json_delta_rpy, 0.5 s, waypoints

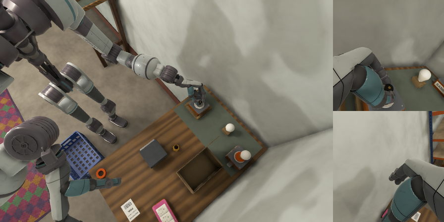R 661 -308 539, 76 19 -62, 7 -97 -21, 119, tips 21 -14 152, 30 130 154, 6 130 155. L 730 331 87, 68 -44 -59, -54 -84 1, 8, tips 21 -38 153, 24 -77 155, 9 -56 78. Base. Camera 779 -163 1083, -18 31 -93, 87 50 0

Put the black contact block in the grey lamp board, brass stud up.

{"right": {"position": {"x": -0.1, "y": 0.0, "z": 0.0}, "rotation": {"roll": 0.1, "pitch": 0.0, "yaw": -0.1}, "thumb": {"thumb_x": -0.1, "thumb_y": 0.1, "thumb_z": 0.0}}, "left": {"position": {"x": -0.6, "y": 0.6, "z": -8.9}, "rotation": {"roll": -0.1, "pitch": 0.4, "yaw": 0.0}, "grip": 0.00, "thumb": {"thumb_x": 1.0, "thumb_y": -9.8, "thumb_z": -2.3}, "index": {"index_x": 1.2, "index_y": 9.7, "index_z": -2.7}, "middle": {"middle_x": 0.0, "middle_y": 0.0, "middle_z": -0.1}}, "base": {"forward": -0.1, "left": -0.3, "turn_left": 0.0}}
